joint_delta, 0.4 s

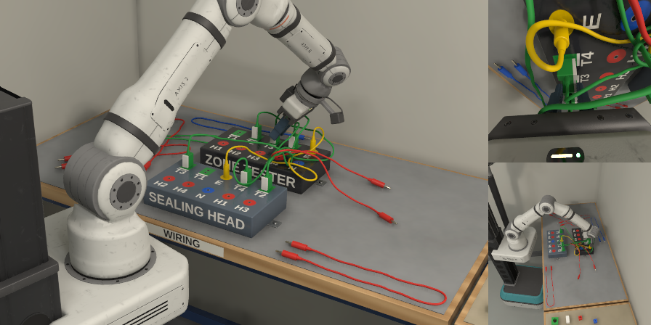R joints 1 41 88 36 66 -124, 632 110 79, -14 54 -83, -97 -24 0, 24. Torso joints 481. Base. Camera -632 -1001 805, 65 63 -43, 70 -71 2

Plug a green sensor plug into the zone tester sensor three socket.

R500502501500497499516 B500500500
